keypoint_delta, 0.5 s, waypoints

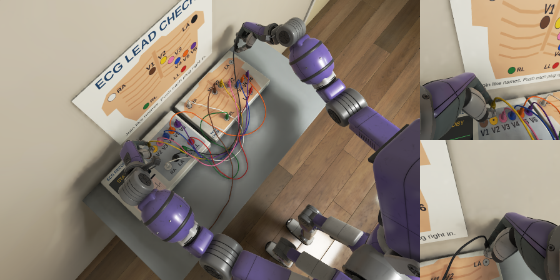R 93 913 629, -51 84 -19, -37 -1 93, 1, tips 14 35 124, 16 58 125, 7 45 63, -10 43 56. L -211 911 254, 32 84 43, 80 0 -60, 1, tips 13 -35 124, 17 -56 126, 7 -45 63, -10 -43 56. Base. Camera 1054, -1 96 29, 100 1 0

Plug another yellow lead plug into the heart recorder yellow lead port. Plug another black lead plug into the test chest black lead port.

R495554505492496501495496493t502507498i501493498m499500501r500500500 L497542507499495508507495503t502490497i501510497m500500500r500500500 B500500500
